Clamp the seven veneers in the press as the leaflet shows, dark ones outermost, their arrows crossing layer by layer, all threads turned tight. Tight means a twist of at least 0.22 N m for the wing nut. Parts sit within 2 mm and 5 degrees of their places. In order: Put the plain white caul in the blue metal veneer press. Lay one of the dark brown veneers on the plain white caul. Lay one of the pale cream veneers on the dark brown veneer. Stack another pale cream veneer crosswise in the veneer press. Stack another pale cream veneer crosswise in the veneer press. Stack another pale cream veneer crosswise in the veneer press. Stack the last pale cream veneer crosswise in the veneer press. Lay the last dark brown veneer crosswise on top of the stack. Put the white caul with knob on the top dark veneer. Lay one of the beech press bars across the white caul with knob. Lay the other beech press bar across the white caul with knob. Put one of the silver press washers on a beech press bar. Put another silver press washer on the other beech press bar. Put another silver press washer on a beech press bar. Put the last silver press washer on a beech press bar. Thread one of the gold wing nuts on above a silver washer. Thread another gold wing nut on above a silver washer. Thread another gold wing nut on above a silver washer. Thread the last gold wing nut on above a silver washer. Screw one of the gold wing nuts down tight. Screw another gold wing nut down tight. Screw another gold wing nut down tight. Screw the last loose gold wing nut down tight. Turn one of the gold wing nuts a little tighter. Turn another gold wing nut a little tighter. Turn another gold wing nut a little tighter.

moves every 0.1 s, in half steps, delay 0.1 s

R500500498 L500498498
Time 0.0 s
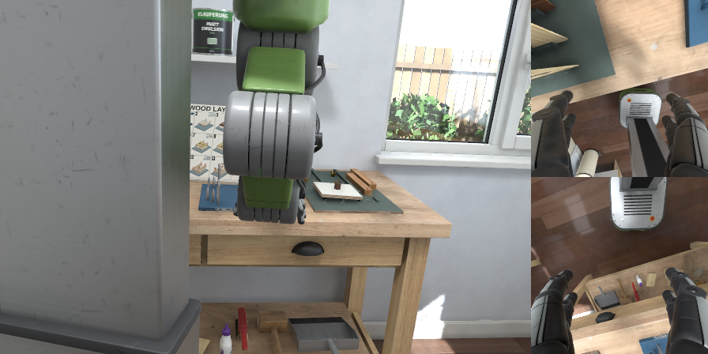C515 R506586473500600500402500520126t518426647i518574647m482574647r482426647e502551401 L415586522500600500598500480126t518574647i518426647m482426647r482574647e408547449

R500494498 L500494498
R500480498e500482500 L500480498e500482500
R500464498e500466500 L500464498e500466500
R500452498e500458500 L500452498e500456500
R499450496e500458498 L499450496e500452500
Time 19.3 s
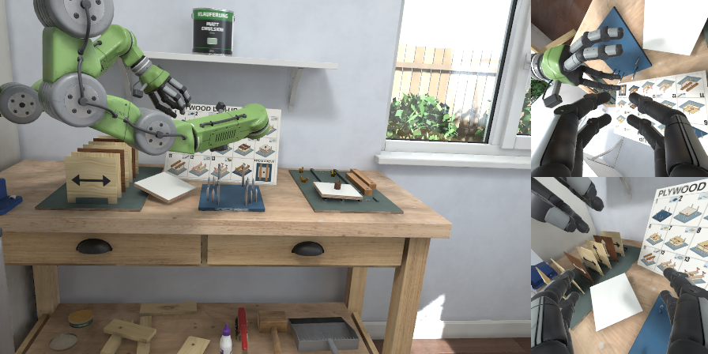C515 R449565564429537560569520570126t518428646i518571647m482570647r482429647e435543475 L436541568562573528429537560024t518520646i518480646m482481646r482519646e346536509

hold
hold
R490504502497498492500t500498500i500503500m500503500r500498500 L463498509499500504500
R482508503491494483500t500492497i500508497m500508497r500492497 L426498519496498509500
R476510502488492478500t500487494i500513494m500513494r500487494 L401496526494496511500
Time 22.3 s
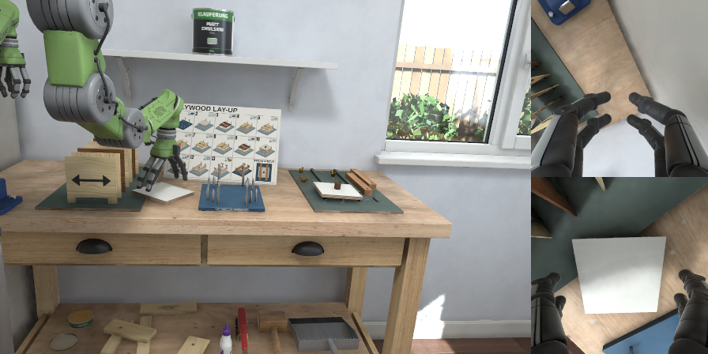C515 R423601569493600500548503588126t518413639i518587639m482587639r482413639e415545492 L287541610501600500409501541025t518520646i518480646m482481646r482519646e302503538

hold
hold
hold
hold
R502498498
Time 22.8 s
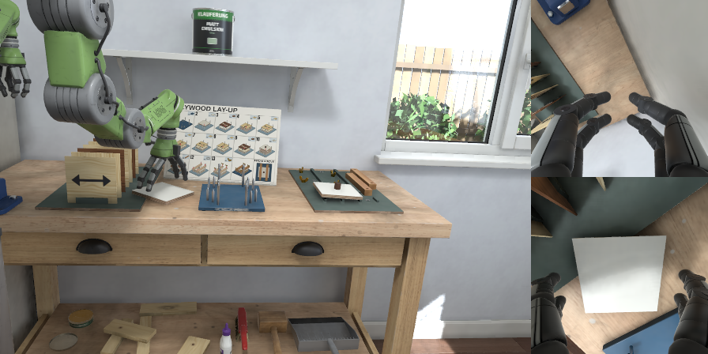C515 R423601569493600500548503588126t518413639i518587639m482587639r482413639e415545492 L287541610501600500409501541025t518520646i518480646m482481646r482519646e302504538

R506500497 L505498495
hold
hold
hold
hold
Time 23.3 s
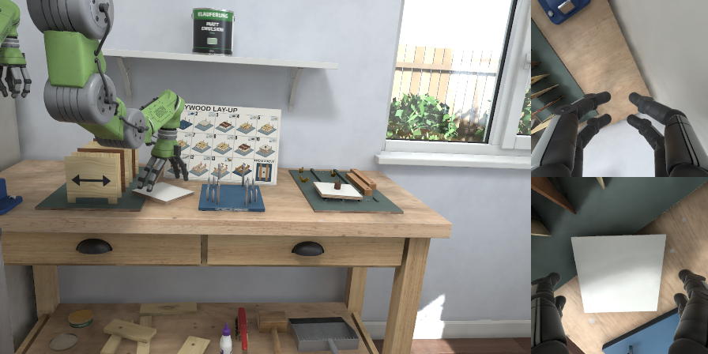C515 R424602569493600500548503588126t518413639i518587639m482587639r482413639e415545492 L288541610501600500409501541025t518520646i518480646m482481646r482519646e302504538

hold
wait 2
R499508496
R499516496
R500520498
R500520498500500500500
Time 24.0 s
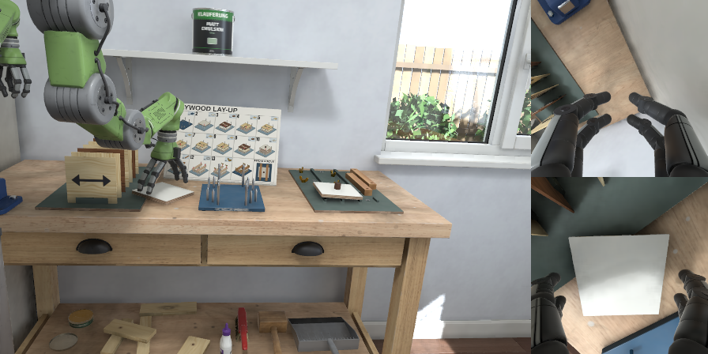C515 R423605569493600500548503588126t518413639i518587639m482587639r482413639e415546492 L288541610501600500409501541025t518520646i518480646m482481646r482519646e302504538

R500520498
R498518498
R500510498
R502502498
hold
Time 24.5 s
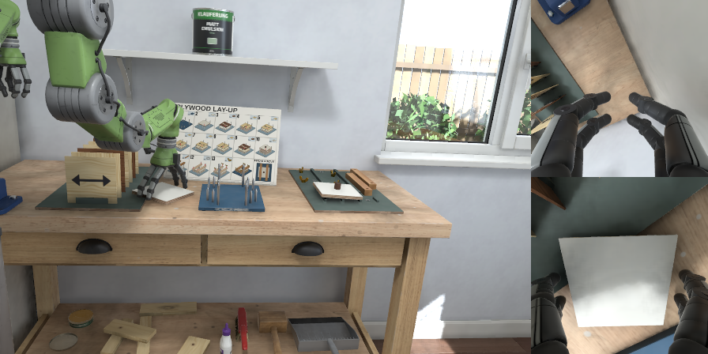C515 R423608569493600500548503588126t518413639i518587639m482587639r482413639e415547492 L288541610501600500409501541025t518520646i518480646m482481646r482519646e302504538

hold
Rt500503502i500497502m500498502r500504502
R500498498500502500500t500509506i500491506m500492506r500509506
Rt500512508i500488508m500488508r500512508
R502498498500498500500t500511505i500488506m500486506r500511506
Rt500508502i500494503m500492503r500506503
Rt500500499i500495502m500494502r500506502
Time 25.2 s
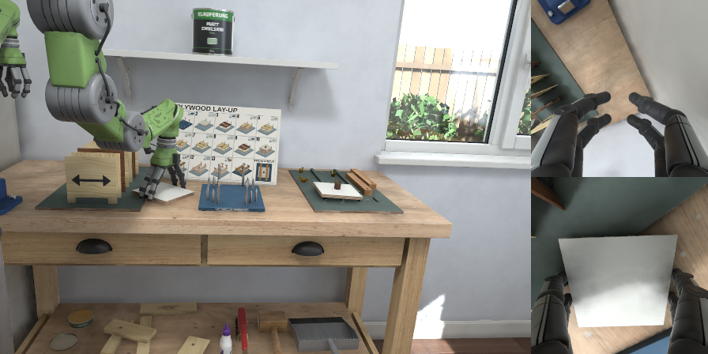C515 R423608569493600500548503588126t518423645i518577645m482577645r482422645e415547492 L288541610501600500409501541025t518520646i518480646m482481646r482519646e302504538

Rt500506502i500484505m500484506r500516505
Rt500513504i500473507m500473507r500527507
Rt500516505i500471507m500470507r500530507
Rt500516505m500471507
Ri500473507m500472507
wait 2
R501486496 L534512488502510500500t500501500i500499500m500498500r500502500
R501468496 L569528479504520497500
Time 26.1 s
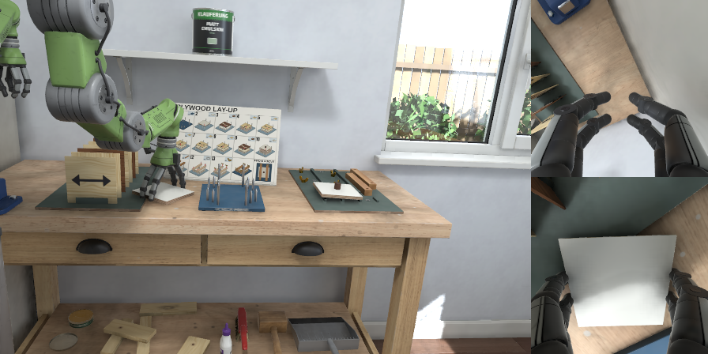C515 R423608569493600500548503588126t518424645i518575646m482575646r482424645e415546492 L288541610501600500409500542025t518520646i518480646m482481646r482519646e304505537

R504446497 L597540472506528497500e541542466
R504428497e501482506 L610546470507532495500e542546462
R508404499e505468517 L614550469507534495500e540552464
R520392498500494500500 L614550469505534493500
R561418501500482498500 L613546463505536493500
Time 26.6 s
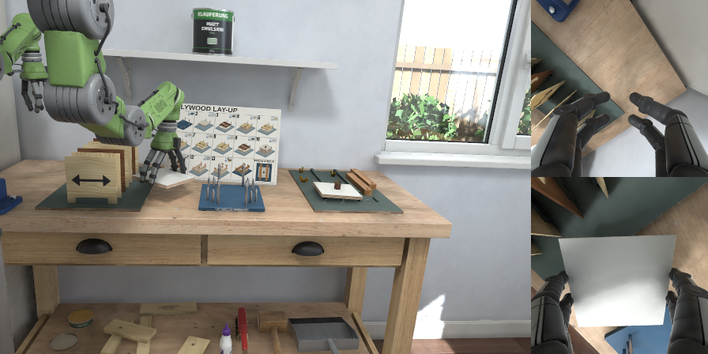C515 R424589569494600501547503588126t518424645i518575646m482575646r482424645e416539494 L316553603505600506425500566026t518521646i518479647m482479647r482521647e315518526

R604460500499468496500 L612546455505536493500
R624486502499462496500 L607534442504536491500
R632496501501460496500e530490519 L603522427504536491500e521540447
R632500499503460495500 L594510412503536491500
R628502497503460495500t500517505i500474507m500473507 L586504403502536489500
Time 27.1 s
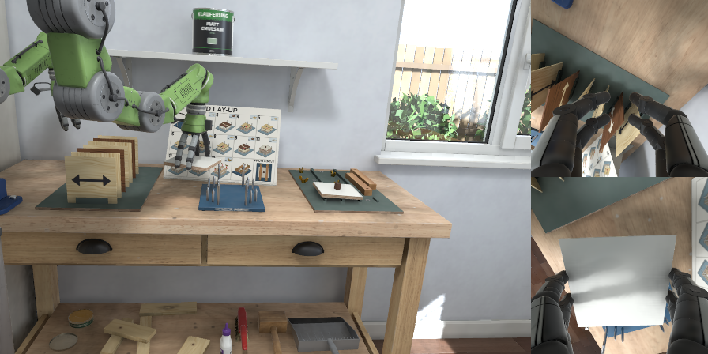C515 R450582570496600499521501598126t518424645i518575646m482575646r482424645e426535499 L344563591512599508449500586026t518521646i518479647m482479646r482521647e321528514

R615516497503464493500 L584498402502534489500
R593534497501470494500 L582502404500534490500
R555548498501484496500 L584510414500536490500
R516552501 L579522433501536492500
R500534500 L551530479499524494500
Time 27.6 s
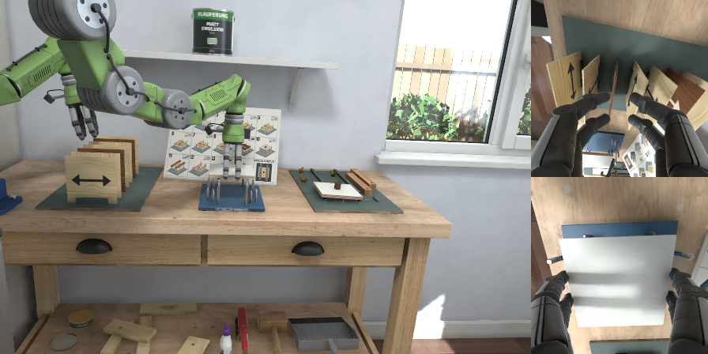C515 R478589570498600499492501600126t518424645i518575646m482576645r482424645e439534504 L368564565522597505480499598026t518521646i518479647m482479646r482521647e322533498

L520532519497512496500
R496498499502498498500 L502520524
L498506511500500498500
hold
hold
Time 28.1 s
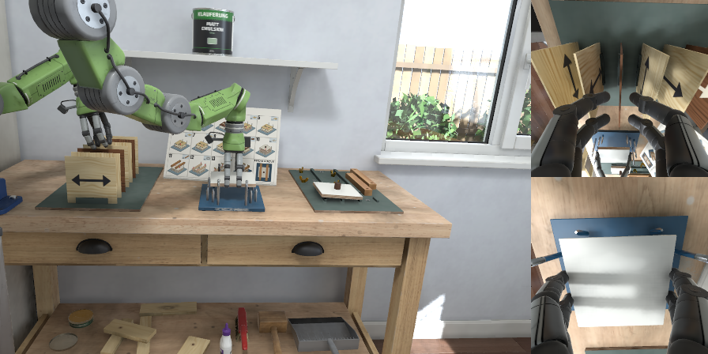C515 R478594570500600500491500600126t518424645i518575646m482576645r482424645e439536503 L376570566525597502491500600026t518521646i518479647m482479646r482521647e324536500

L497498496
hold
hold
hold
hold
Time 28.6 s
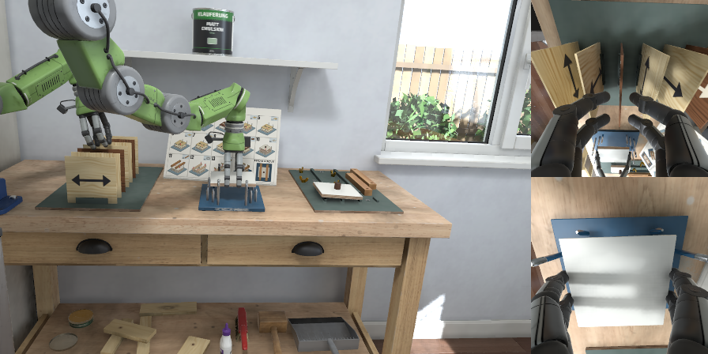C515 R478594570500600500491500600126t518424645i518575646m482576645r482424645e439536503 L376570565525597502491500600026t518521646i518479647m482479647r482521647e324536500

R496496499 L496500499
hold
R496496499
hold
hold
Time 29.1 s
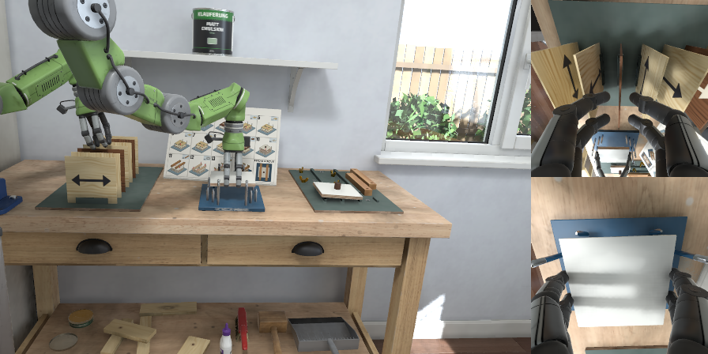C515 R478594570500600500491500600126t518424645i518575646m482576645r482424645e438536503 L375570565525597502491500600026t518521646i518479647m482479647r482521647e324536500

hold
R498502498500502502500t500518505i500475506r500529507 L496516499t500496500i500505500m500505500r500495500
R498508498 L496534499
R498512498500502502500 L498538498t500496500i500505500m500505500r500495500
R498516498 L498530498t500496500i500505500m500505500r500495500
R500518498 L497518496t500496500i500505500m500505500r500495500
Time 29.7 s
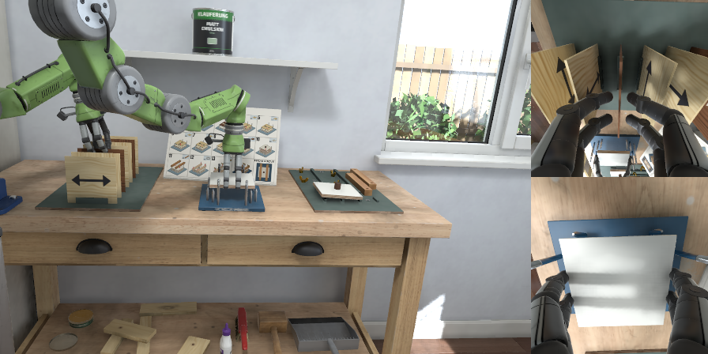C515 R477596570498600500492500600126t518424645i518576646m482576645r482424645e439536504 L375576566525597502491500600018t518517646i518483647m482483647r482517647e324539500

R497518496 Lt500496500i500505500m500505500r500495500
R497518496 Lt500496500i500505500m500505500r500495500
R498516498 L500498498502500500500t500496500i500505500m500505500r500495500
R498516498 Lt500496500i500505500m500505500r500495500
R498518498 Lt500496500i500505500m500505500r500495500
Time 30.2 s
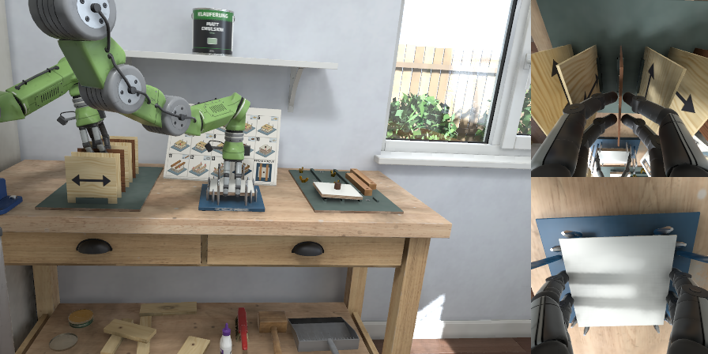C515 R477602570498600500492500600126t518424645i518576645m482576645r482424645e439537503 L375579565525597503491500600004t518510646i518491647m482491647r482509647e323541499

R498518498 Lt500496500i500505500m500505500r500499500
R498516498 Lt500499500i500502499m500502499r500497499
R498508498 Lt500488493i500520489m500519489r500480489
L498500498t500476485i500535476m500534476r500464476
Lt500469478i500543464m500543465r500456464
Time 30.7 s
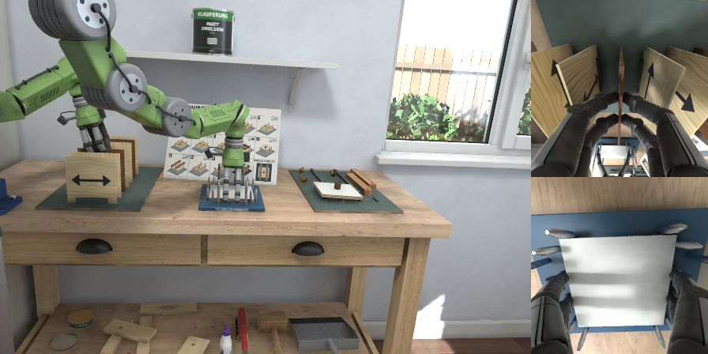C515 R478606570498600500492500600126t518424645i518576645m482576645r482424645e439538504 L375579565525597503491500600000t518508646i518494646m482494646r482507646e323541499

Li500542465m500542466r500457465
Rt500514504i500482505m500480506r500521506 L498494498t500471480i500542466
Rt500505502i500494503m500493503r500507503 L498478498r500458466
Rt500499500i500501500m500501500r500499500 L502462498
Rt500498500i500501499m500501499r500499499 L518456499
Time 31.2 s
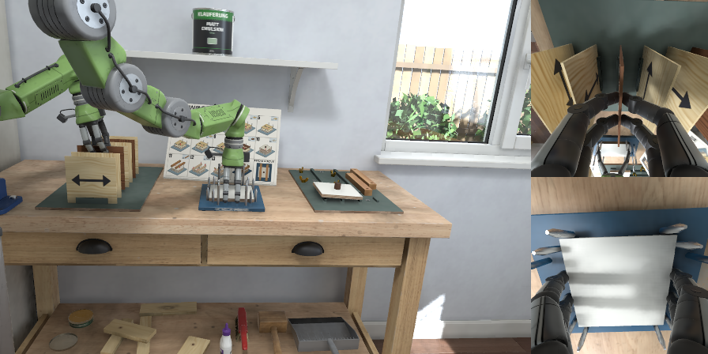C515 R477606570498600500492500600126t518423645i518577645m482577645r482423645e439538504 L375575565525597503491500600000t518506645i518494646m482494646r482506646e324539499

Rt500498500i500501499m500501499r500498499 L543460502
Rt500498499i500502499m500502499r500498499 L574468507
R500494498t500494496i500505496m500505496r500494496 L603474508500500498500
R500468498t500490492i500511492m500511492r500489492 L615476508
R500438498t500492494i500509494m500509494r500491494 L617476507498496498500
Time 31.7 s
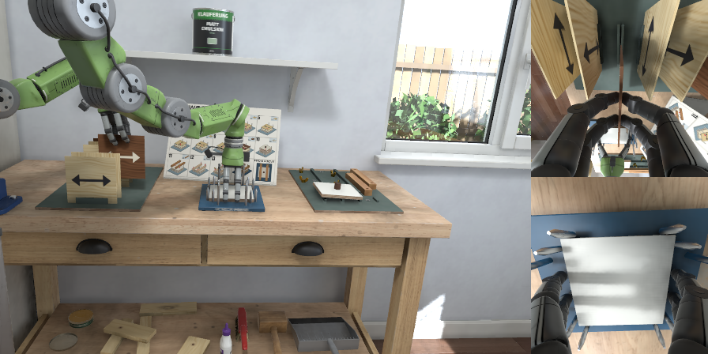C515 R478604570499600500493500600126t518416641i518582641m482582641r482417641e439538503 L397566568525597502491500600000t518506645i518494646m482494646r482506646e336532509

R497412496501504506500i500506497m500505497r500495497 L617474507489480498500
R495400493502510514500 L614472512480462500500
R491406485506526535500 L606472515469446499500
R488420478510540557500 L601472516461434499500
R479436473514546569500e533464490 L598470513459430497500e567432557
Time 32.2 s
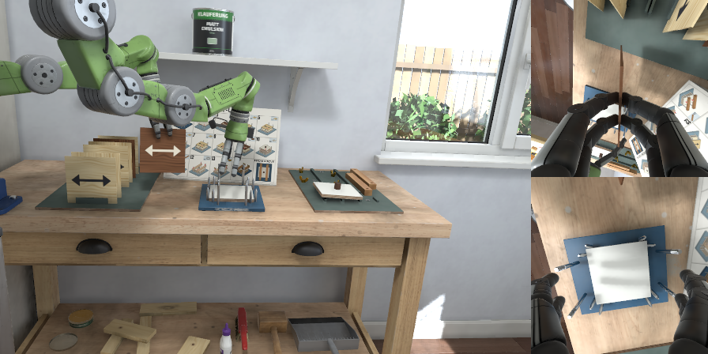C515 R476582568481598506507495600126t518412637i518588638m482588638r482412638e442531502 L425561571525596491460519590000t518506645i518494646m482494646r482506646e354518522

R466448472515548570500e527490483 L593468508463436499500e561446548
R458454469515548570500 L572472493477456498500
R450458468515548570500 L547476481489476498500
R443460468515548570500 L520486484e517502503
R442464472514548569500
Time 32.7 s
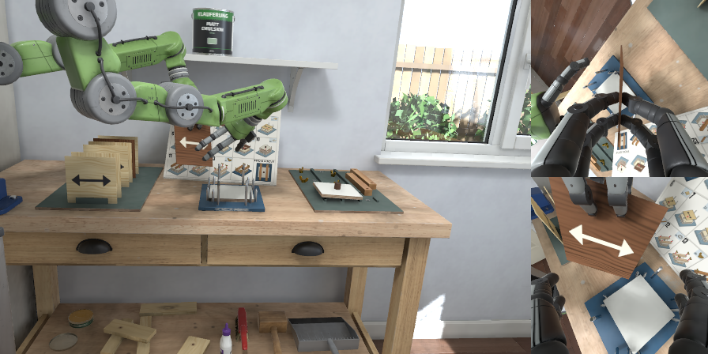C515 R464568561434563541556505583126t518412637i518588638m482588638r482412638e446530484 L446554570531593480429537560000t518506645i518494646m482494646r482506646e369504531

R437480491512538557500
R433496514509526541500 L496500501
R444510526506514523500 L498500500500500498500
R458516528 L498500500
R477510516
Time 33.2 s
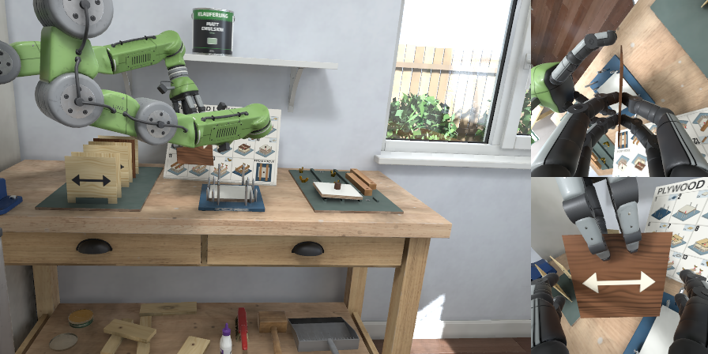C515 R449566564429538560569519570126t518412637i518588638m482588638r482412638e436537476 L446554570532593480429538560000t518506645i518494646m482494646r482506646e369505531

hold
hold
hold
hold
hold
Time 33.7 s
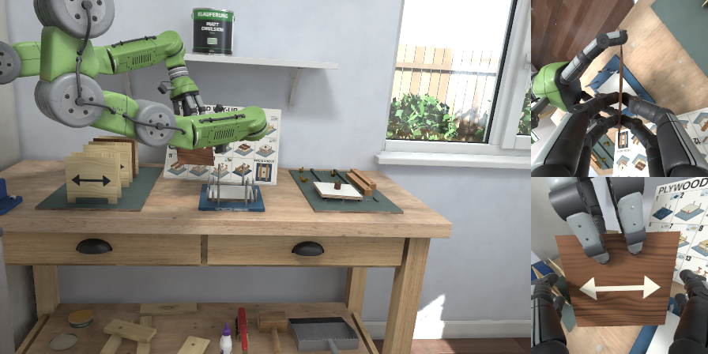C515 R448567565429538560569519570126t518412637i518588638m482588638r482412638e435538476 L446554570532593480429538560000t518506645i518494646m482494646r482506646e369505531

hold
hold
R496496499502500500500t500505504i500492505m500495504r500507504
R496494499t500511507i500486508m500489507r500512507
Rt500512508i500486508m500488508r500512508
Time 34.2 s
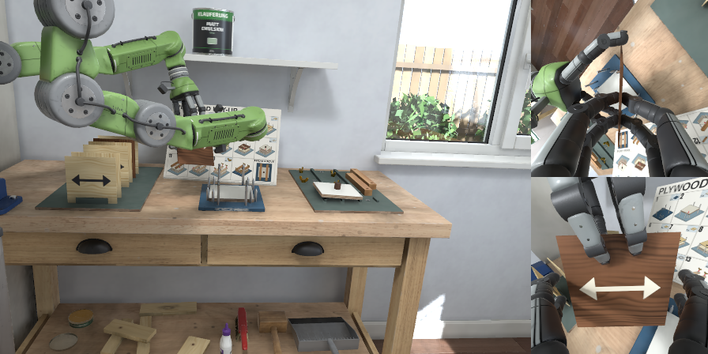C515 R448567566429537560569519570126t518414639i518585640m482586640r482415640e435538476 L446554570532593480429538560000t518506645i518494646m482494646r482506646e369505531

Rt500511506i500494504m500488506r500511506
Rt500507503i500501500m500494503r500504503
Rt500498498i500494502r500504501
Rt500501499i500486505m500489504r500509503
Rt500505501i500480506m500483505r500516504
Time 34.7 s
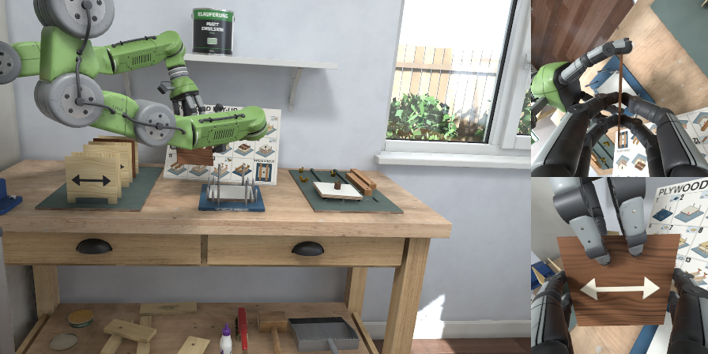C515 R448566566429537560569519570126t518422644i518578645m482578645r482422645e435538476 L446554570532593480429537560000t518506645i518494646m482494646r482506646e369505531

Ri500484505m500485505r500515505
R496498499t500506503
R496498499502500500500r500516505
Rt500507503i500487505m500488504
hold
R496498499500500500500 Lt500478486i500534476m500533477r500466477
Lt500492496i500513494m500513494r500487494
L498496498t500501500i500500501m500500501r500500501
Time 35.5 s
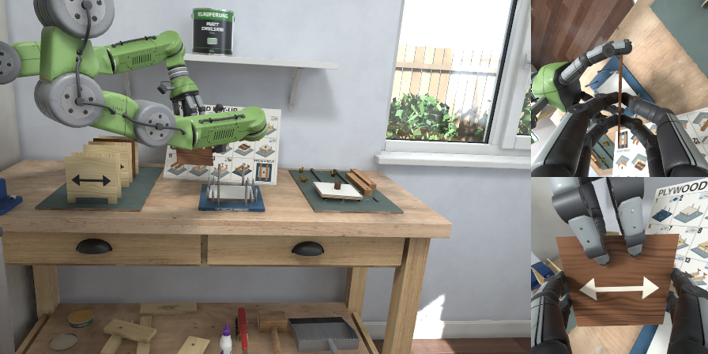C515 R448566566429537560569519570126t518423644i518577645m482576645r482423644e435538476 L446554570532593480429537560000t518507645i518494646m482494646r482507646e369505531

Lt500501500i500499500m500499500r500501500
L496494499t500501499i500498499m500498499r500501499
L493480505t500501499i500498499m500498499r500501499
L490462514t500505500i500493500m500493500r500505499
L485452517t500512501i500488501m500489501r500511500
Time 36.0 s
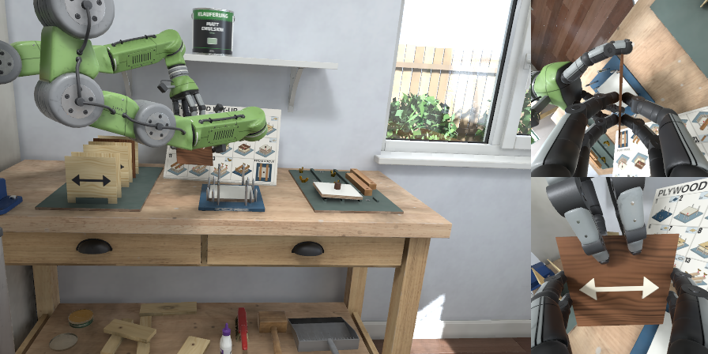C515 R448566566429536560569519570126t518423644i518577645m482576645r482423644e435538476 L446552571532593480429538560002t518510645i518492646m482492646r482510646e369504532

L470454514502504500500r500511500
L434470504510516500500t500505500r500507500
R500498498498502498500 L401490490516526501500t500500501m500497500r500502500
R512502500484508489500 L390508467518532501500
R527506503470514479500 L396520444518534501500
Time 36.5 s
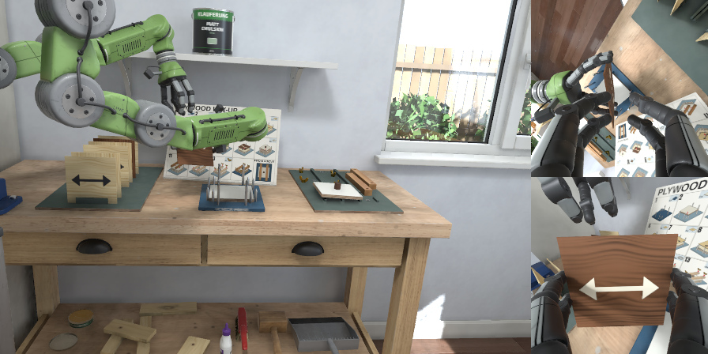C515 R448567566429537560569519569126t518423644i518576646m482576645r482423644e435538476 L433543574531594484436533569024t518520646i518480647m482481647r482520646e361504530

R544512508456522471500 L407534423519536503500
R557520510445528463500 L417542409519536503500
R561526511438530458500 L424544404519536503500
R559528514436532459500 L424546404519536503500
R555534514435532457500 L418548407519534503500
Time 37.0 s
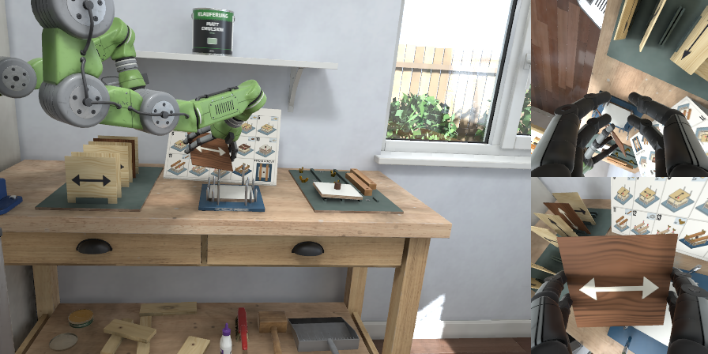C515 R462573568457577546587522544126t518423644i518576646m482576645r482423644e436532482 L409552553528596494462517591024t518520647i518480647m482480647r482520646e340522508

R551542511437530456500 L415550414517534503500
R544558508444528459500 L408554439513530502500
R536572508453524466500 L401556469511524502500
R521568504471514477500 L416546499507514503500
R506554501 L442534519
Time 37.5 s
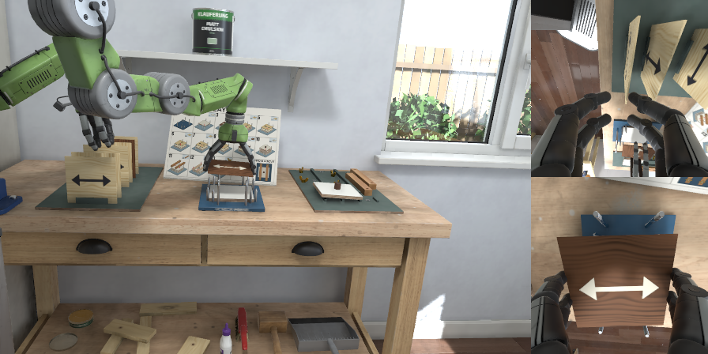C515 R477590570498600500599502510126t518423644i518576646m482576645r482423644e439524504 L383566535527596503490500599024t518520647i518480647m482480647r482520646e315538484

R499534496497500496500 L468518514
R499512496500500498500
L497500496
hold
hold
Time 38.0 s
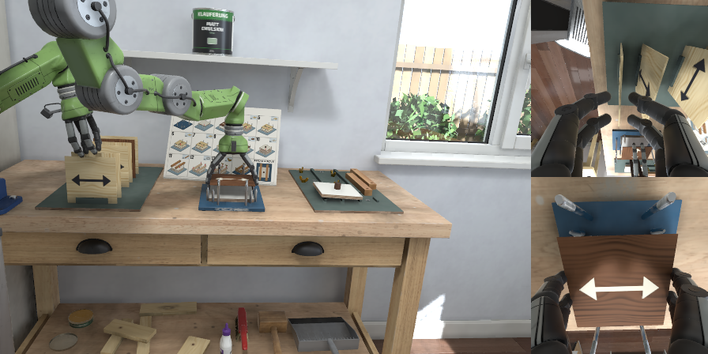C515 R478596570501600498600499509126t518423644i518576646m482576645r482423644e439525505 L378570538526597502491500600024t518520647i518480647m482480647r482520646e314539483

Rt500508503i500487504m500488504r500516506
L498502498t500497500i500503500m500502500r500499501
R500502498 L498516498t500494500i500506500m500505500r500496501
R500506498 L498532498t500494500
R499508496 L498538498500502500500t500494500i500506500m500505500r500494500
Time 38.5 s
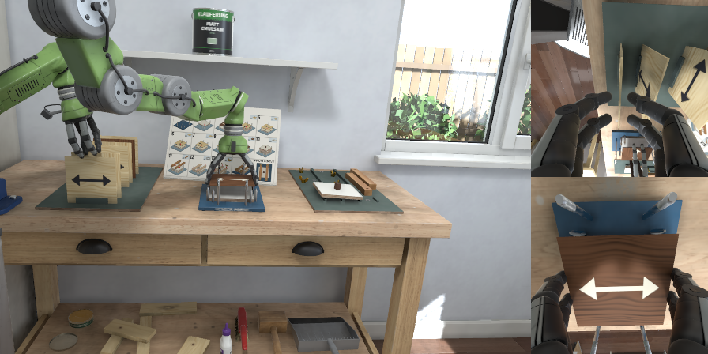C515 R478597570501600498600499509126t518423645i518576645m482576645r482423645e439526505 L377572538525597502490500600017t518516647i518483647m482483647r482518647e314541482

R497510496 L498536498t500494500i500506500m500505500r500494500
R498512498 L498522498t500494500i500506500m500505500r500494500
R498514500 L498506498t500494500i500506500m500505500r500494500
R498516498 Lt500495500i500506500m500505500r500494500
R499514496 Lt500499499i500502499m500505500r500494499
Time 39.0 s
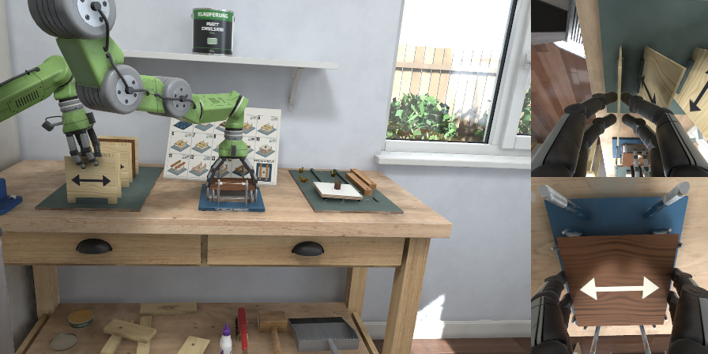C515 R478600570501600498600499509126t518423645i518577645m482576645r482423645e439526505 L377579538525597502491500600002t518508647i518490647m482489647r482511647e313543482

R500514498 Lt500499499i500501499m500506500r500495500
R500514498 Lt500486493i500519491m500516492r500484492
R498514498 Lt500474485i500535478m500531479r500468479
R498516498 Lt500465476i500545464m500543464r500457464
R500510498
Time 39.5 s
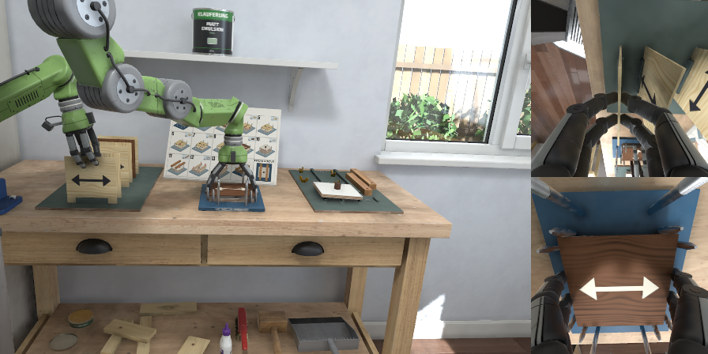C515 R478605570501600497600499509126t518423645i518576645m482576645r482423645e439528506 L377579538525597502491500600000t518506647i518493647m482493646r482506646e313543481

Lt500467477m500541466r500459466
Lr500459467
hold
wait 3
L502498500
Le508530509
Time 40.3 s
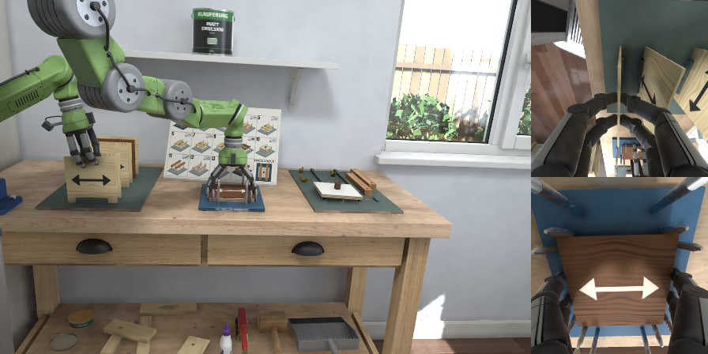C515 R478606570501600498600499509126t518423645i518576645m482576645r482423645e440528506 L377579538525597502492500600000t518505646i518493646m482493646r482505646e314543482

hold
Le505526505
hold
Rt500505501i500493502m500494502r500509503 L498490498
Rt500501500i500499500m500499500r500501500e500498502 L498468498e510508510
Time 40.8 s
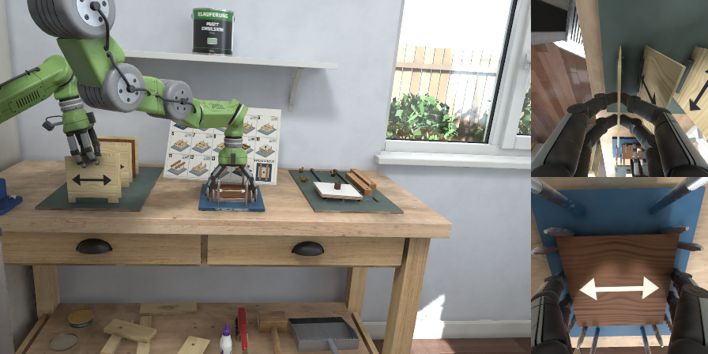C515 R478606570501600498600499509126t518423644i518576645m482576645r482423645e440528506 L377578538525597502492500600000t518505646i518493646m482493646r482505646e314544482

Rt500499500i500501500m500501500r500499500e498506500 L511452494
Rt500498499i500501499m500501499r500499499 L536448487
Rt500498499i500502499m500502499r500498499 L564456493498494498500
Rt500498498i500502498m500503498 L593466510492484499500
R498482498t500492495i500508495m500508495r500492495 L608470533484476499500
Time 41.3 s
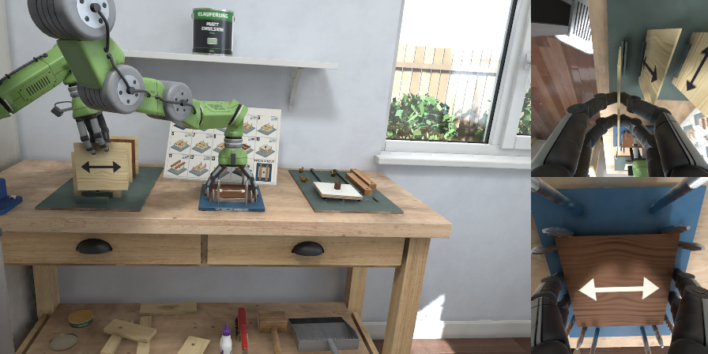C515 R478606570501600498600499509126t518420643i518579643m482579643r482420643e439529506 L391566538525597501486503599000t518505646i518493646m482494646r482505646e324539491

R500450500t500492495i500509495m500509495r500492495 L606474556479466498500
R498420498505498503500 L600478571477460498500
R495396493512494508500 L597478578475458498500
R489394482526486518500i500501499m500501499r500499499e502488453 L595476576477458498500e587448588
R479410471547476534500e505510426 L593476577477458498500e583446587
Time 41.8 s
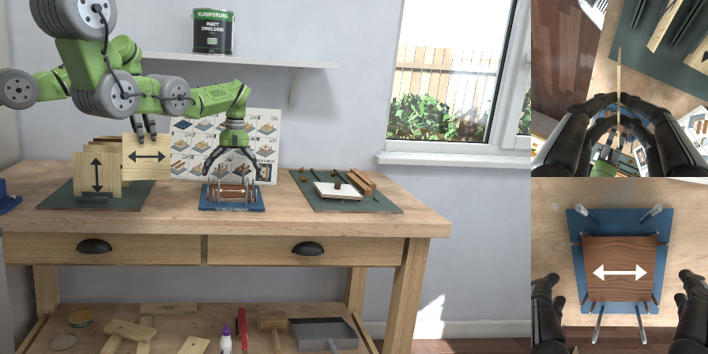C515 R478588570497600505599502513126t518412638i518588639m482588639r482412638e438525502 L417561555526596489456522587000t518505646i518493646m482494646r482505646e344527509

R467428463563468544500 L593476575479458498500e578440583
R457440463567466547500 L593476566481460497500
R447450467567466547500 L584476550485468497500
R442456470568464549500 L565476523491478497500
R437462477565466545500 L543480502497488496500
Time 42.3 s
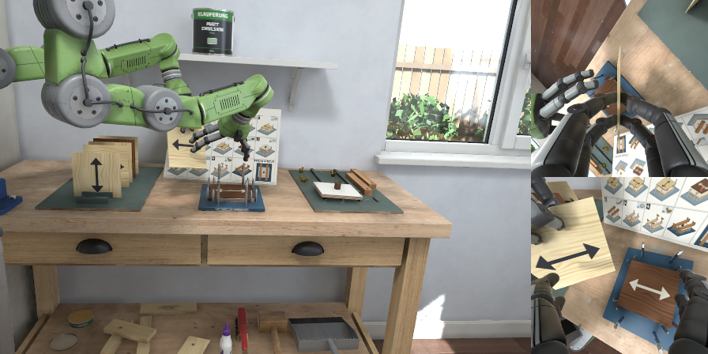C515 R464569562448567553582522553126t518412638i518588638m482588638r482412638e438531478 L444555571530593479430537561000t518505646i518493646m482494646r482505646e367506532

R430476494555474537500 L518488497
R427494513540482527500
R440508525519490515500
R458514526
R480508514
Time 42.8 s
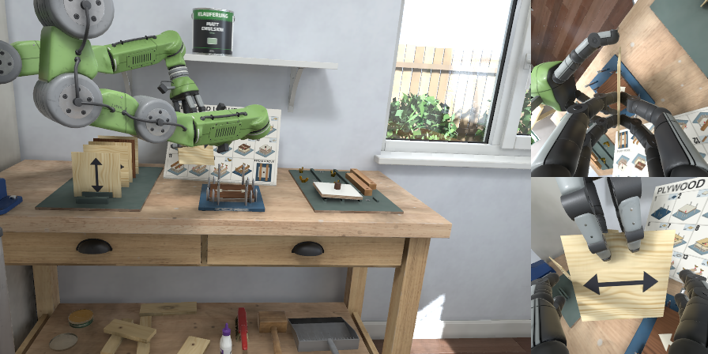C515 R448567565429538560569519570126t518412638i518588638m482588638r482412638e435537476 L446554571532593480429538560000t518505646i518493646m482494646r482505646e369505532

hold
L499498496
R497498496
hold
hold
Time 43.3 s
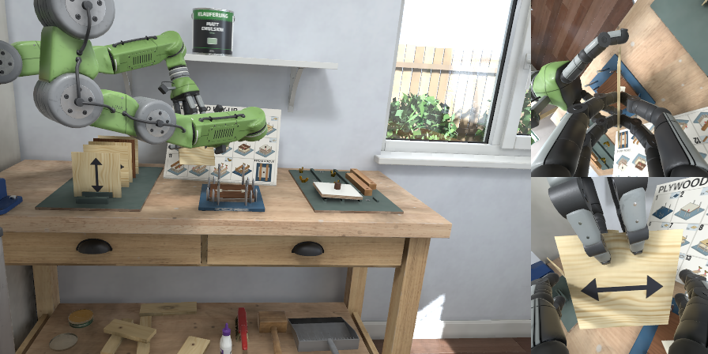C515 R448567565429538560569519570126t518412638i518588638m482588638r482412638e435537476 L447554571532593480429537560000t518505646i518493646m482494646r482505646e369505532

hold
hold
L494498499
hold
hold
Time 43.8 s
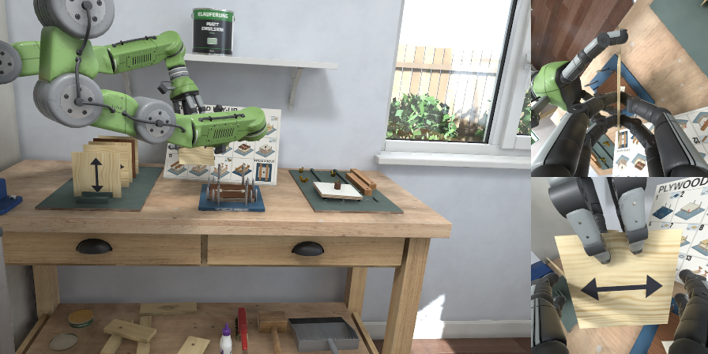C515 R448567566429538560569519570126t518412638i518588638m482588638r482412638e435537476 L446554571532593480429538560000t518505646i518493646m482494646r482505646e369505532

R498496502504498499500t500501501i500498501m500498501r500502501
R499496504506496499500t500507505i500492505m500492505r500508505
R499496504t500512508i500488508m500488508r500512508
Rt500512507i500489507m500488507r500511507
Ri500494503m500495503r500506503
